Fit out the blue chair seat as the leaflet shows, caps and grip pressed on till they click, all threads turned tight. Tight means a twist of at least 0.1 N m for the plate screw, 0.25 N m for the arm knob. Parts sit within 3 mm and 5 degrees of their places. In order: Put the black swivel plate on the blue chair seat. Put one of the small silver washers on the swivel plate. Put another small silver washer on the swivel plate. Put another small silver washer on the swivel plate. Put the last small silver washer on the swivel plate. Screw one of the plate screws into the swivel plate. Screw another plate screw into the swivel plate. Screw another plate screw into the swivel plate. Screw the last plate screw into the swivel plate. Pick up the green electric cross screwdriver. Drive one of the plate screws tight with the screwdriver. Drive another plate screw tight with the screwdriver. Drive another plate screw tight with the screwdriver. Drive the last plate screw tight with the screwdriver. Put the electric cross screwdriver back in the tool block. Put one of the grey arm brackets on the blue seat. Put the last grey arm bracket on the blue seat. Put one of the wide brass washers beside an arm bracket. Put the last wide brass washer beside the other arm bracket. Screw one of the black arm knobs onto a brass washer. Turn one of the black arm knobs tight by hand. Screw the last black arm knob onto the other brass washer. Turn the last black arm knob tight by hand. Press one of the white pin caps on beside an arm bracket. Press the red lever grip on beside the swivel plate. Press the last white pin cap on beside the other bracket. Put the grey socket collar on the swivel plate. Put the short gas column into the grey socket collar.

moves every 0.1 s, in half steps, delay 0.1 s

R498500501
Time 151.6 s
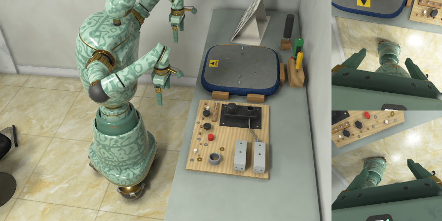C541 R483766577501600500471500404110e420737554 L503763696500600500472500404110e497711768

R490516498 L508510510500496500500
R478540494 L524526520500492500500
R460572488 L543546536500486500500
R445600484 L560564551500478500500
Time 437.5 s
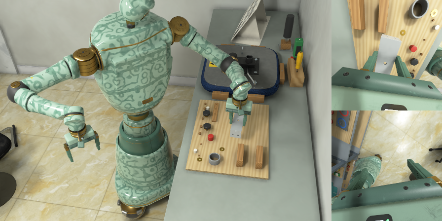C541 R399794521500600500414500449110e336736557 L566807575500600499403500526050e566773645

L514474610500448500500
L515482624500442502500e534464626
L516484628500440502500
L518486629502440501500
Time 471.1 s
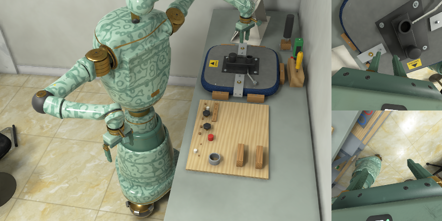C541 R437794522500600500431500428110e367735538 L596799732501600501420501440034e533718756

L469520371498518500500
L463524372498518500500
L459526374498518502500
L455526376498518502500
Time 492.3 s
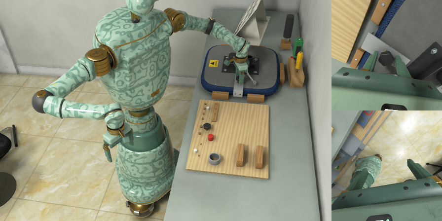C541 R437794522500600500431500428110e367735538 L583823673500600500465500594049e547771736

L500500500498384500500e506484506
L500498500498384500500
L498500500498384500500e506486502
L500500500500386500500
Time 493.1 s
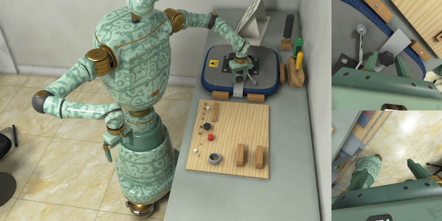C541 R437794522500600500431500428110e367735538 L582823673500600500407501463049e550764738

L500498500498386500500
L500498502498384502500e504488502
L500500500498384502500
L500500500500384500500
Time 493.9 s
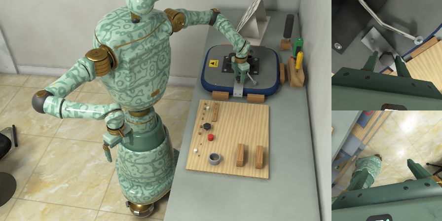C541 R437794522500600500431500428110e366735539 L582823673500600500557500418049e552758738

L500498500498392500500e502496500
L500500500500432500500
L500500500500474500500
L500498500
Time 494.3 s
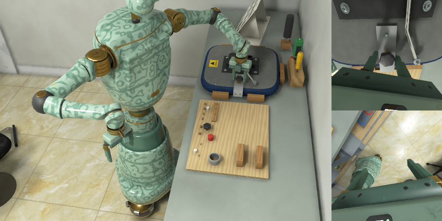C541 R437794522500600500431500428110e367736538 L583823673500600500590500457049e553758738

hold
L498500500500510500460
L500500500500548500460
L498500500500590500462
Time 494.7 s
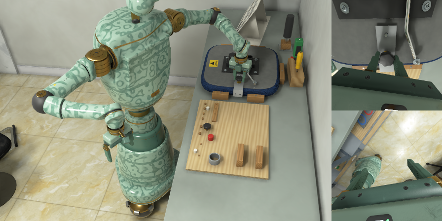C541 R437794522500600500431500428110e366735539 L583823673500600500588500452038e553757738

L498500500502612500500
L498500502502616500500e494514500
L498500502502616500500
L498500502502616500500
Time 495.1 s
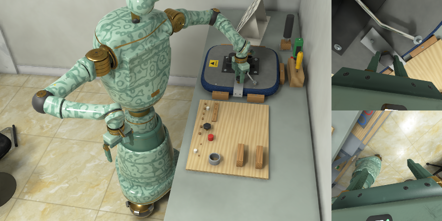C541 R437794522500600500431500428110e366735539 L583823673500600500527500404038e552759738

L498500502502616500500e494516498
L498500502502616498500
L498500502502616498500
L498500502502614498500e494516498
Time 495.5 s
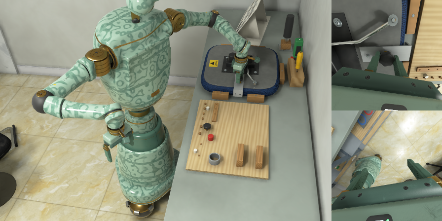C541 R437794522500600500431500428110e366735539 L583823673499600499437499422038e551762738

L498500504502616498500
L498500504502616496500e492518498
L500500504502616496500
L500500504502616496500e492518498
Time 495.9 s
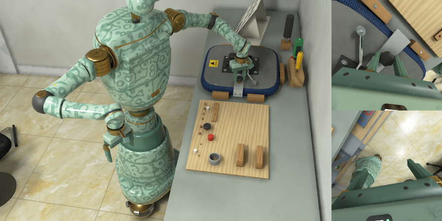C541 R437794521500600500431500428110e366735539 L583823673499600499400499495038e549765737

L500500504502618496500
L500500504502616496500e490518498
L500500504500616496500
L500500504500616496500e488520498
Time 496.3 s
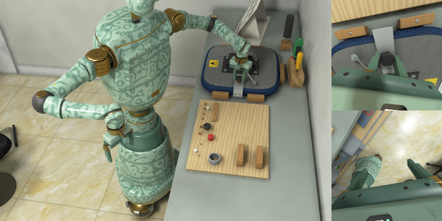C541 R437794521500600500431500428110e366735539 L582823673498600500424499565038e549768737

L500500504500616496500
L500500504500616496500e488522498
L500500502498616496500
L500500502498616498500e486524495
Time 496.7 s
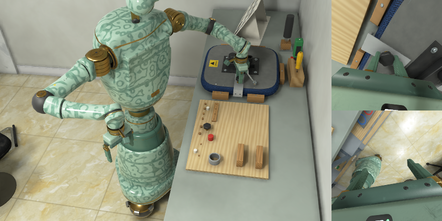C541 R437794521500600500431500428110e367735538 L582823673499600501498499600038e547772735

L500500502498616498500
L500500502500616498500e486524493
L500500502500616500500
L500500502500614500500e486524491
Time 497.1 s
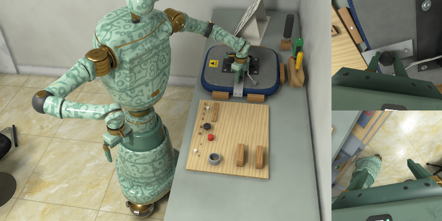C541 R437794522500600500431500428110e367735539 L582823673500600500574500568038e545776734

L500500502500616500500
L500500502500610500500e486524489
L498500502500568500500
L498500502500526500500
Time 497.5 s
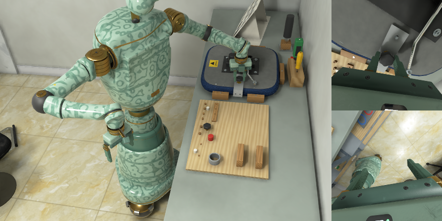C541 R437794522500600500431500428110e367735539 L583823673500600500600500493038e542781732

hold
hold
L500498500500500500500
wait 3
L498500502500452500511
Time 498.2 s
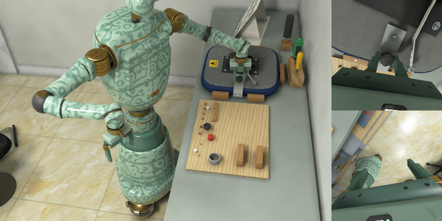C541 R437794522500600500431500428110e367735538 L583823673500600500600500490038e542781732

L498500502500404500500e506484510
L500500502498386500500
L500500500498384500500
L500500500500384500500e510480508
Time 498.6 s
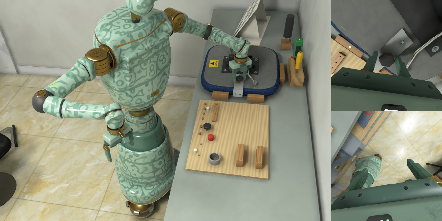C541 R437794522500600500431500428110e367735539 L583824673500600500585500553049e544777734

L500498500500386500500
L500498500498384500500e508484506
L500500500498384500500
L500500500498386500500e508484506
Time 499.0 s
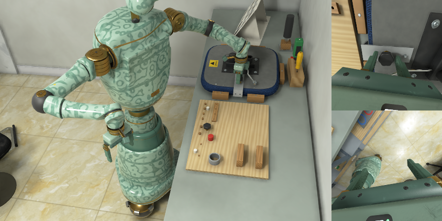C541 R437794522500600500431500428110e367735538 L583824673500600500517500599049e546773736

L500498500500384500500
L498498500500384500500e508484504
L500498500500384500500
L498500500498384500500e506486504
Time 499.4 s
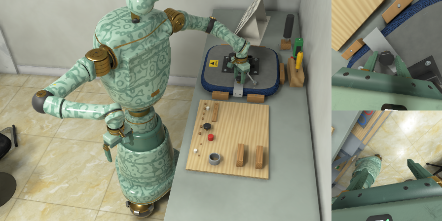C541 R437794522500600500431500428110e366735539 L583823673500600500437500578049e548769737

L500500502498386500500
L500500502498386500500e506484504
L500498500500384500500
L500498500498384500500e506486500
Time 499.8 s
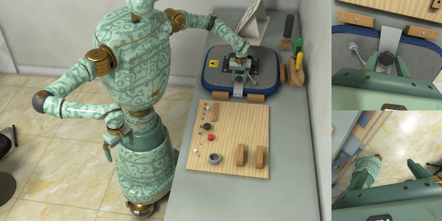C541 R437794522500600500431500428110e366735539 L583824673500600500401500515049e549766737

L500498500498384500500
L500500500498384500500
L500500500498386500500e506490500
L500498500498384502500
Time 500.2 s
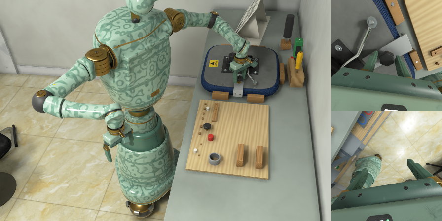C541 R437794522500600500431500428110e367735538 L583824673501600500430501428049e551762738

L498498500498384502500
L500498502500384500500e504490500
L500500500500384500500
L500500500498384500500
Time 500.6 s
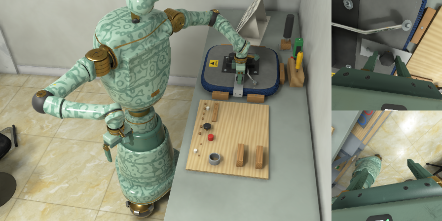C541 R437794522500600500431500428110e366735539 L583823673500600500497500400049e552760738

L500500500498386500500e502490502
L498498500498384500500
L500498500498392500500
L500498500500432500500
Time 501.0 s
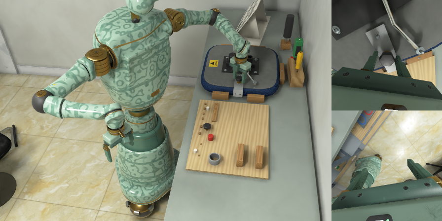C541 R437794522500600500431500428110e367735539 L582824673500600500580500440049e553757738

L500500500500474500500
hold
hold
L498500502500548500460e496508502
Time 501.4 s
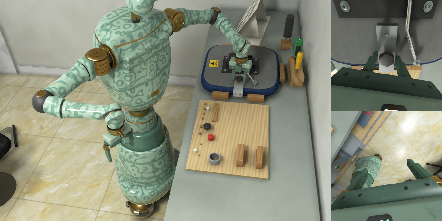C541 R437794522500600500431500428110e367735539 L583824673500600500591500457049e553757738

L498500500502594500460
L498500500502614500461
L498500500502616500500e496512500
L498500502502618500500
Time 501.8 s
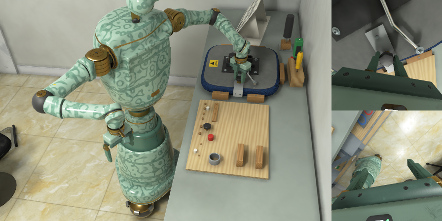C541 R437794522500600500431500428110e367735538 L583824673500600500547500412037e552759738

L498500502502616500500e494514498
L498500502502618500500
L498500502502618498500e494516496
L498500502504616498500
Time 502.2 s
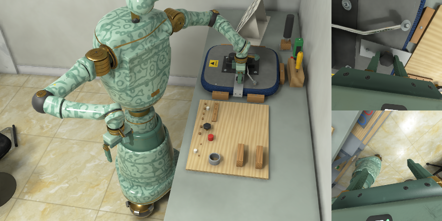C541 R437794522500600500431500428110e366735539 L583824673500600499464499407037e551762738

L498500502504614498500e494516498
L498500504502616498500
L498500504502616496500e494516498
L500500504502616496500
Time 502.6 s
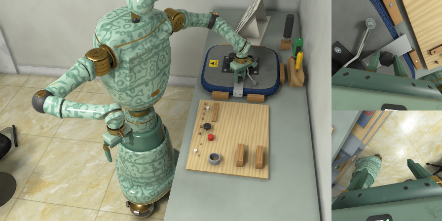C541 R437794521500600500431500428110e366735539 L583824673499600499411498455037e550764737

L500500504502616496500e492516498
L500500504502616496500
L500500504500616496500e490518498
L500500504500614496500
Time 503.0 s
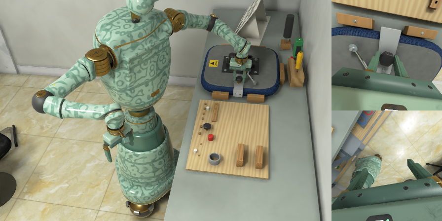C541 R437794521500600500431500428110e366735539 L582824673498600500407498538037e549767737

L500500504500616496500e488520500
L502500504500616496500
L502500504498616496500e488520498
L502502502498614496500
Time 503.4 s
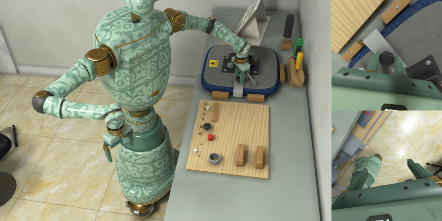C541 R437794521500600500431500428110e366735539 L582824673498600501467499594037e548771736

L502502502498616498500e486524495
L500502502498618498500
L500502502498616498500e484524495
L500502502500616500500
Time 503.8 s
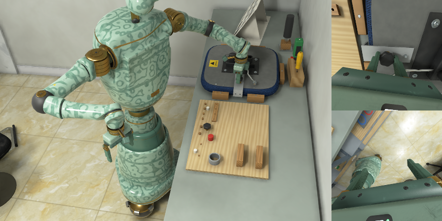C541 R437794522500600500431500428110e367735538 L582824673499600501548500588037e546774735

L500502502500616500500e486524491
L500502502500616500500
L500502502500610500500e486524489
L500502502500570500500
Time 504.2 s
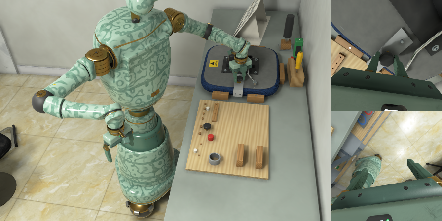C541 R437794522500600500431500428110e367735539 L583824673500600500598500522037e543779733

L498502502500526500500
hold
hold
L500500500
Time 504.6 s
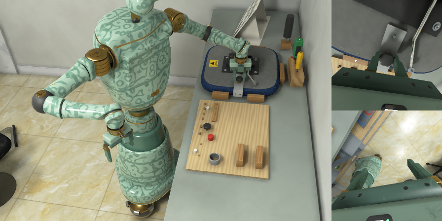C541 R437794522500600500431500428110e367735539 L583824673500600500600500490037e542780732

hold
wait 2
L500500502500454500511
L498500502500408500500e506484510
L498500502498388500500
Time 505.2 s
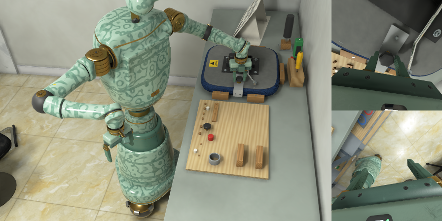C541 R437794522500600500431500428110e367735539 L583824673500600500597500522048e543779733

L500500500498386500500e508484508
L500500500500388500500
L500498500500388500500e510482506
L500498500498388500500
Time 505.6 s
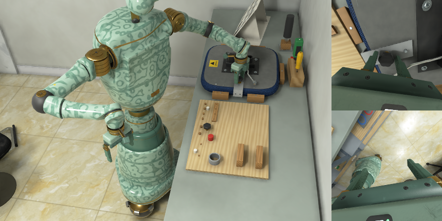C541 R437794522500600500431500428110e367735538 L583824673500600500558500581048e545776734

L500500500498388500500e506484506
L500500500500388500500
L500498500500386500500e508484504
L500498500498386500500
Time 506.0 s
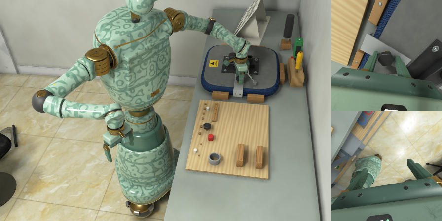C541 R437794522500600500431500428110e367735539 L583824673500600500480500598048e547772736

L500498500498388500500e506486504
L498500500500388500500
L500500500500388500500e508486502
L500498500498388500500
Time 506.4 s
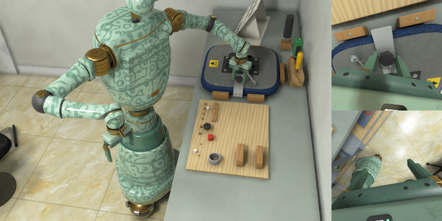C541 R437794522500600500431500428110e367735539 L582824673500600500414500551048e548768737

L500498500498388500500e506486504
L500498502500388500500
L500500500500394500500e504490502
L500500500498432500500
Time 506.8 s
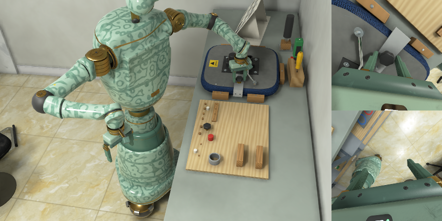C541 R437794522500600500431500428110e367735538 L583824673500600501404500472048e550765737

hold
hold
hold
L500498500502544500460
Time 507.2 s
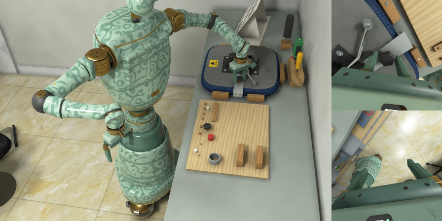C541 R437794522500600500431500428110e367735539 L583824673500600500411500453048e550764738

L500498500502588500460e496512498
L500500500500606500461
L500500500500608500500e492516498
L500500502502608500500
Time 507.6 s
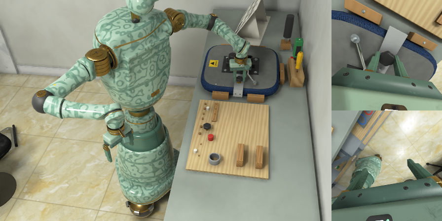C541 R437794522500600500431500428110e367735539 L583824673500600500402500522038e549767737

L498500502502606500500e492516496
L498500502502608500500
L498500502502608500500e494516496
L498500502502608498500
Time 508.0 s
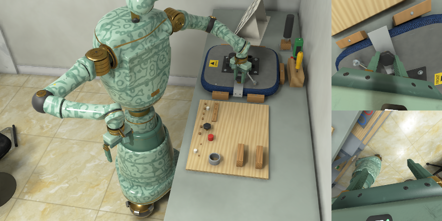C541 R437794522500600500431500428110e367735539 L583824673500600499438500579038e547769737

L498500502502610498500e492518494
L498500502502610498500
L498500502502608498500e492518494
L498500502502608498500
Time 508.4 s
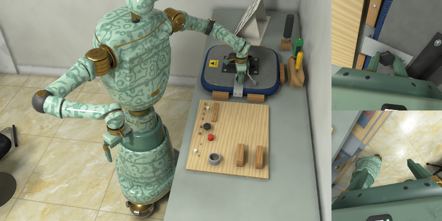C541 R437794522500600500431500428110e366735539 L583824673499600499522501598038e546773735

L498500504502610498500e490518494
L498500504502608498500
L498500504502602498500e490520494
L498500504502566498500
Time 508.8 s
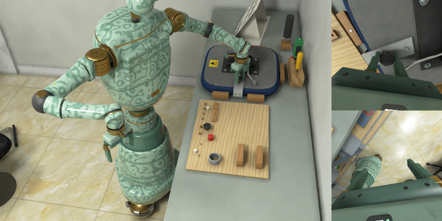C541 R437794521500600500431500428110e366735539 L583824673499600499578501562038e545776734

L498500504502528498500
L500500504500510498500
hold
hold
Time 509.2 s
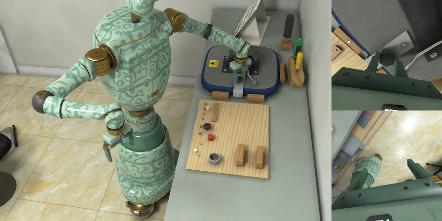C541 R437794522500600500431500428110e366735539 L583824673500600499589501546037e544778734

L500500502500500500500
hold
hold
hold
L500500502500500500515
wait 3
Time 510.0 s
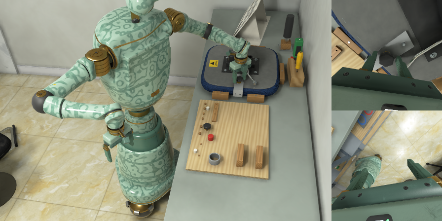C541 R437794522500600500431500428110e367735539 L583824673500600499589501546052e544778734

L500498498
L498482500502502500500
L498462500
L491448488500486498500
